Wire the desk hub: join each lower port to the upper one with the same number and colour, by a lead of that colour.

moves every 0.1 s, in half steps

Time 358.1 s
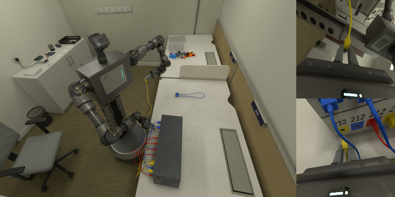C545 R492774425570570486481500402015e416709370 L472724546414520452495405469015e511648598

hold
hold
hold
R500500500
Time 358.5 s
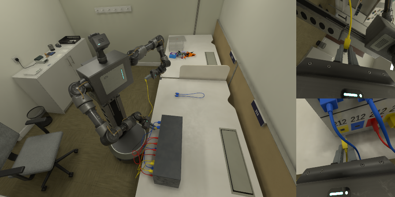C545 R492774425571570486481500402015e416709371 L472724546414520452495405470015e511648597

R511502498
R525502499
R531500496
R529500496
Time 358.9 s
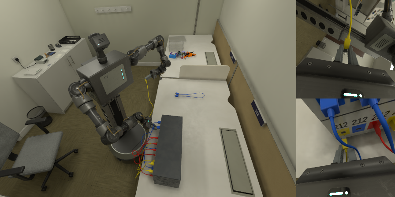C545 R495775425570570486481500402015e416710372 L472724546414520452495405469015e511648597

R526500493
R526500495
R528498494
R532498493
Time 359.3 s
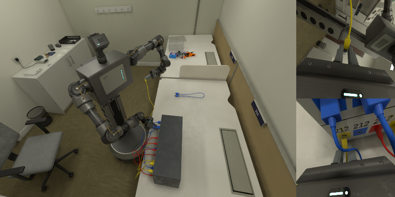C545 R498775424570570487482500402015e416711373 L471724546414520452495405470015e511648597

hold
hold
hold
R530498494 L506502499
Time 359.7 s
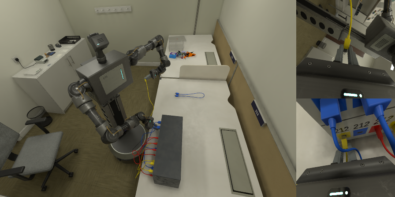C545 R499775424569571487482500402015e416711374 L471724546414520452495405470015e511648597

hold
R524498493
R526498491
R528498492
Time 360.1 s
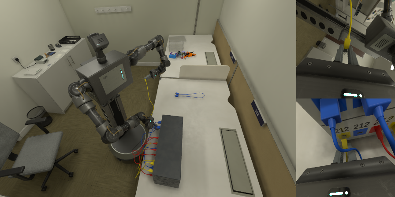C545 R499775424569571487482500402015e416711374 L471724546415520452495405470015e511648598

hold
hold
R492496500501502494500
R482490500502502492500
R479494502
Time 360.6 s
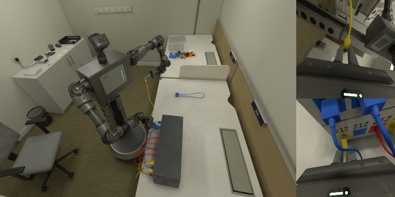C545 R499774425571570487481501402015e417710372 L471724546414520452495405469015e511648598

R490494500
hold
hold
hold
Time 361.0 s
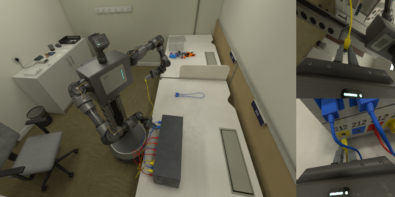C545 R497773425572568487481501402015e417709371 L471724546414520452495405469015e511648598

hold
hold
R500500500
hold
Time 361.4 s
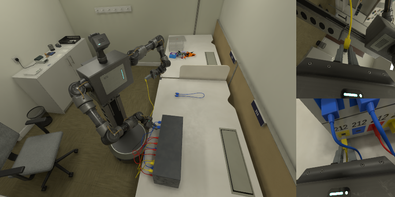C545 R497773425572569487481501402015e417709371 L472724546414520452495405469015e511648597

R502500500
hold
hold
hold
R502500498
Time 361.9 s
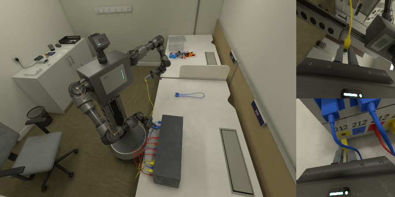C545 R497773425572569487481501402015e417709372 L472724546414520452495405469015e511648597

R511498498498502502500
R519498498
R525498497500502502500
R528500494
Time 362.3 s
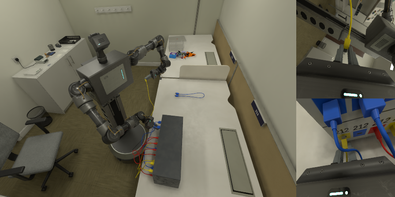C545 R499773424571569486480500402015e417710373 L472724546414520452495405469015e511648597

R533498491
R535498491
R533500491
R531500490
